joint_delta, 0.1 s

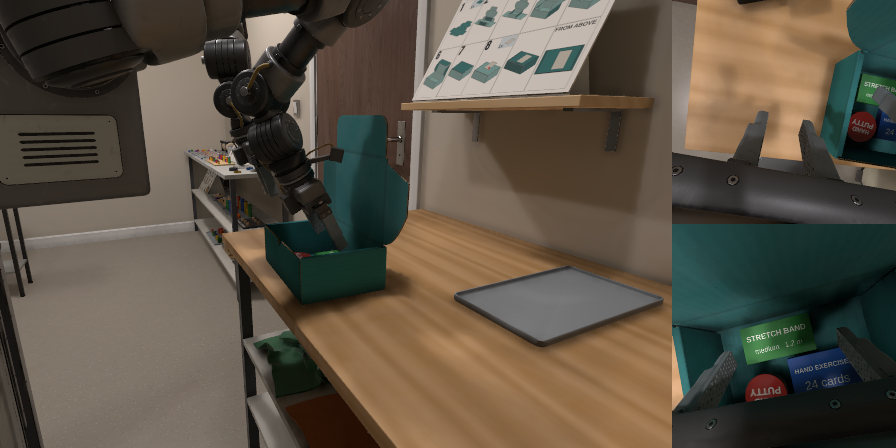R joints 109 -6 -126 126 -69 -23 51, 454 -88 76, 46 -9 -88, -20 -98 0, 109. L joints 114 13 -115 137 -67 -16 19, 429 117 136, 33 -7 -94, -20 -98 0, 35. Torso joints 697. Base. Camera 48 -724 297, 53 80 -26, 83 -55 0

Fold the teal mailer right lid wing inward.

R496504509461511510444500 L498524494491499503487500 B490500481
